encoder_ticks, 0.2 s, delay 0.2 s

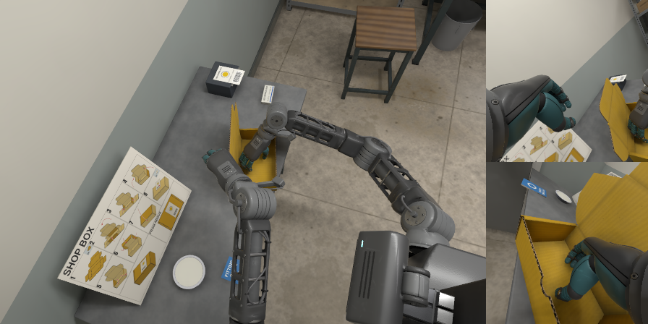R joints 38 52 -18 83 84 -85 -49, 575 -392 821, 2 0 -100, 52 85 1, 57, tips 15 11 124, 21 83 125, 3 82 125, -13 84 121. L joints 104 0 -71 73 57 -63 43, 596 -204 1151, 36 -25 -90, -73 52 -44, 22, tips 15 -28 124, 21 -65 125, 4 -65 125, -12 -65 121. Torso joints 183. Base. Camera 347 133 1973, 22 -40 -89, -94 -34 -8
2483,2638,1846,2995,3009,1082,1489,57,15,11,124,21,83,125,3,82,125,-13,84,121,3228,2050,1243,2877,2695,1329,2538,22,15,-28,124,21,-65,125,4,-65,125,-12,-65,121,183,0,0,2048

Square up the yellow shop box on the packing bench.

2446,2638,1846,3088,2954,1139,1645,56,15,11,124,21,84,125,4,83,125,-13,84,121,3228,2050,1243,2876,2694,1329,2538,22,15,-28,124,21,-65,125,4,-65,125,-12,-66,122,183,0,0,2048
